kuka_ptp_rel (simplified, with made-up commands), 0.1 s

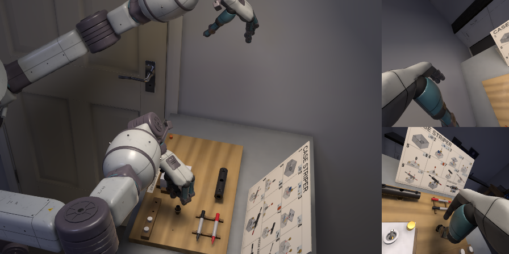R joints 144 36 -105 112 69 -103 123, 742 -144 94, 3 -4 -100, 63 -78 5, 10, tips 22 36 152, 23 79 154, 9 54 92. L joints 149 12 -67 38 53 -105 9, 940 195 477, -16 34 -93, -99 -4 16, 119, tips 21 14 152, 30 -130 154, 6 -130 154. Torso joints 295. Base. Camera 548 -1090 1157, 17 76 -63, 98 -17 6

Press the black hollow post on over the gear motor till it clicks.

R: PTP_REL {A1 0.11, A2 0.00, A3 -0.28, A4 0.06, A5 0.03, A6 0.20, A7 0.11}
R: GRIP(13.9)
R: SET_index({index_x 0.4, index_y 2.1, index_z -0.4})
L: PTP_REL {A1 0.00, A2 -0.02, A3 0.00, A4 -0.06, A5 0.00, A6 0.03, A7 -0.03}
